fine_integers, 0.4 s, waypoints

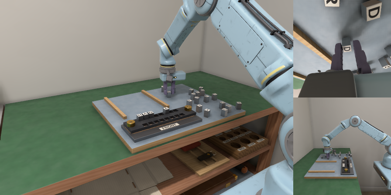R 666 -111 46, 0 0 -100, -30 -95 0, 21. Camera -37 391 363, 81 -46 -37, -50 -87 0
66634,-11103,4632,31010,-4762,-1,2102

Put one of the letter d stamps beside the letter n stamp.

66640,-11111,4613,31007,-4749,5,1002
